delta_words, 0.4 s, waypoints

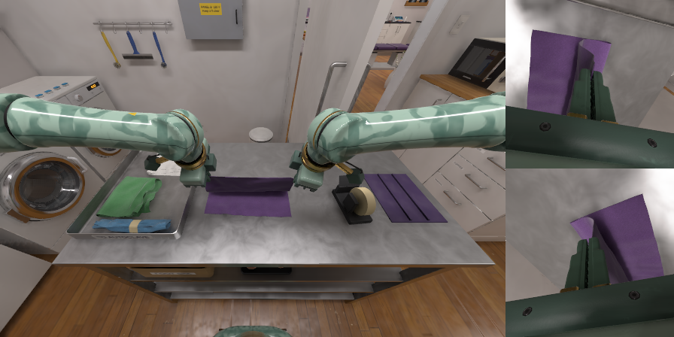R 127 355 313, -6 93 36, -29 33 -90, 1. L -135 364 329, 0 93 36, 0 -36 93, 2. Base. Head 0 45. Camera 477, 0 71 71, 100 0 0

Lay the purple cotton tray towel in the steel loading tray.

R left 1 down 48 near 43 tipaway 6 close 1 L left 2 down 43 near 45 tipaway 6 open 3 E500500
